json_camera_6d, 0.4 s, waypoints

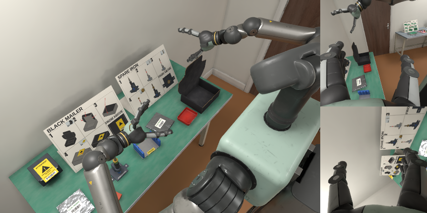R 129 -302 1156, -78 1 63, 39 79 48, 126, tips 0 -75 145, 23 74 147, 0 74 147, -23 74 147. L -13 48 953, 76 -46 46, 63 72 -31, 126, tips 0 76 145, 23 -74 147, 0 -74 147, -23 -74 147. Base. Camera 1232, 0 -63 -78
{"right": {"position": [0.129, -0.302, 1.156], "rotation": [0.490, -0.618, 0.614, 0.393, 0.786, 0.477], "gripper": 0.126, "thumb": [0.000, -0.075, 0.145], "index": [0.023, 0.074, 0.147], "middle": [0.000, 0.074, 0.147], "ring": [-0.023, 0.074, 0.147]}, "left": {"position": [-0.013, 0.048, 0.953], "rotation": [0.191, -0.522, -0.831, 0.626, 0.717, -0.306], "gripper": 0.126, "thumb": [0.000, 0.076, 0.145], "index": [0.023, -0.074, 0.147], "middle": [0.000, -0.074, 0.147], "ring": [-0.023, -0.074, 0.147]}, "base": [0.000, 0.000, 0.000]}

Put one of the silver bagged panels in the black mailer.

{"right": {"position": [0.057, -0.252, 1.174], "rotation": [0.540, 0.047, 0.840, 0.026, 0.997, -0.073], "gripper": 0.126, "thumb": [0.000, -0.075, 0.145], "index": [0.023, 0.074, 0.147], "middle": [0.000, 0.074, 0.147], "ring": [-0.023, 0.074, 0.147]}, "left": {"position": [-0.013, 0.048, 0.953], "rotation": [0.191, -0.521, -0.832, 0.626, 0.718, -0.306], "gripper": 0.126, "thumb": [0.000, 0.076, 0.145], "index": [0.023, -0.074, 0.147], "middle": [0.000, -0.074, 0.147], "ring": [-0.023, -0.074, 0.147]}, "base": [0.000, 0.000, 0.000]}
